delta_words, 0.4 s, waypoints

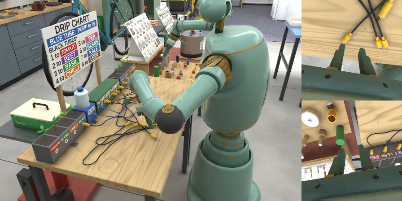R 86 536 1577, -41 91 12, -30 -1 -95, 30. L -1 628 901, 28 95 -12, 42 0 91, 31. Base. Camera 692, -1 49 87, 100 2 0

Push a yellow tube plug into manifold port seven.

R left 1 tipright 1 L right 1 down 2 near 12 cw 18 B500499500
